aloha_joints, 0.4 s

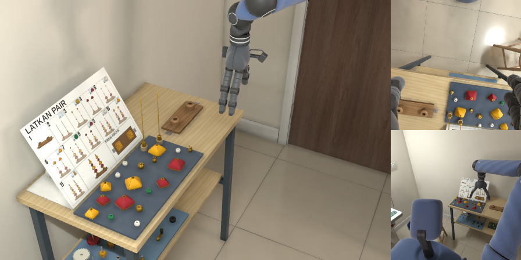R joints 138 16 -126 90 -71 46 66, 797 -77 1061, 0 0 -100, 0 100 0, 152, tips 0 -92 177, 15 90 178, -15 90 178. Torso joints 465. Base. Camera 414 1245 1945, 29 -74 -60, -93 -37 1
[2.409, 0.285, -2.206, 1.563, -1.244, 0.794, 1.149, 1.00, 0.000, -0.092, 0.177, 0.015, 0.090, 0.178, -0.015, 0.090, 0.178, 0.465, 0.000, 0.000, 0.000]

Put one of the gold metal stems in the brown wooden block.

[2.410, 0.286, -2.206, 1.565, -1.244, 0.794, 1.149, 1.00, 0.000, -0.092, 0.177, 0.015, 0.090, 0.178, -0.015, 0.090, 0.178, 0.465, 0.097, 0.027, -0.030]
